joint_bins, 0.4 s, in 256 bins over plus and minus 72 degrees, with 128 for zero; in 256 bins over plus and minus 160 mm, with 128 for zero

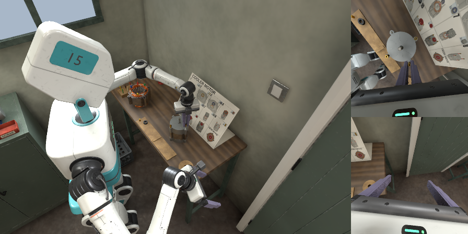R joints 34 57 -19 131 -128 96 41, 490 -297 1021, 61 3 -79, 4 -100 0, 128. L joints 91 27 -90 82 -89 91 142, 525 131 956, 0 0 -100, 100 -5 0, 9. Torso joints 380. Camera 243 -632 1891, 19 65 -73, 96 -28 0

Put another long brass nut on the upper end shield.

128 128 128 128 128 128 128 255 125 128 127 128 126 125 128 0 128
